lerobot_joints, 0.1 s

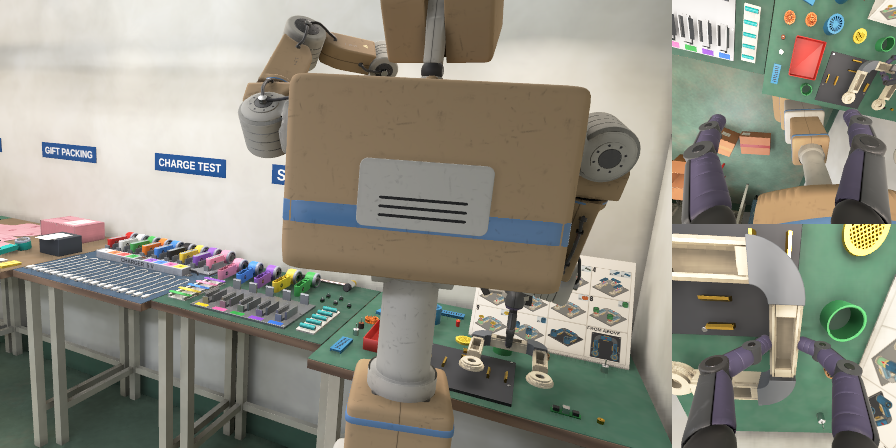R joints 21 -2 19 75 -68 -100 65, 391 -282 73, 0 0 -100, 97 -25 1, 25, tips 0 -21 145, 0 21 146. L joints 132 5 -112 85 -77 43 -104, 393 116 458, 0 0 -100, 0 -100 0, 126, tips 0 75 146, 0 -74 147. Torso joints 661. Base. Camera -789 30 558, 97 14 -18, 15 -99 7
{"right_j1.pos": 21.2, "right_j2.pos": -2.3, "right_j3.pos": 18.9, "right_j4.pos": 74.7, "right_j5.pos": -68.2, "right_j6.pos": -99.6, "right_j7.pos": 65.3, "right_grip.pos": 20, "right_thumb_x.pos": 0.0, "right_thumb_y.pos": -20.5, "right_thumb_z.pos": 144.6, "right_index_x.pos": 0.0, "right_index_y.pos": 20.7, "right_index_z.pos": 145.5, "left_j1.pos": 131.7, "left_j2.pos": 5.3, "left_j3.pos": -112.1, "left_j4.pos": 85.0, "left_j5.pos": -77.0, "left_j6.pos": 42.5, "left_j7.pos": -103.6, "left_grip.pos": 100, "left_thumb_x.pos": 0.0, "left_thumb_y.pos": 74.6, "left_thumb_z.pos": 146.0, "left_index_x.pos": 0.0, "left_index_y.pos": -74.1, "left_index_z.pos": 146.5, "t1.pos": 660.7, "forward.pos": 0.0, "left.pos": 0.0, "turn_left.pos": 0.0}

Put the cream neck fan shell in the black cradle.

{"right_j1.pos": 20.8, "right_j2.pos": -4.5, "right_j3.pos": 9.9, "right_j4.pos": 74.6, "right_j5.pos": -63.5, "right_j6.pos": -98.6, "right_j7.pos": 69.9, "right_grip.pos": 8, "right_thumb_x.pos": 0.0, "right_thumb_y.pos": 14.1, "right_thumb_z.pos": 124.8, "right_index_x.pos": 0.0, "right_index_y.pos": -28.4, "right_index_z.pos": 112.6, "left_j1.pos": 131.6, "left_j2.pos": 5.3, "left_j3.pos": -112.1, "left_j4.pos": 85.0, "left_j5.pos": -77.0, "left_j6.pos": 42.5, "left_j7.pos": -103.6, "left_grip.pos": 100, "left_thumb_x.pos": 0.0, "left_thumb_y.pos": 74.6, "left_thumb_z.pos": 146.0, "left_index_x.pos": 0.0, "left_index_y.pos": -74.1, "left_index_z.pos": 146.5, "t1.pos": 660.5, "forward.pos": 0.0, "left.pos": 0.0, "turn_left.pos": 0.0}
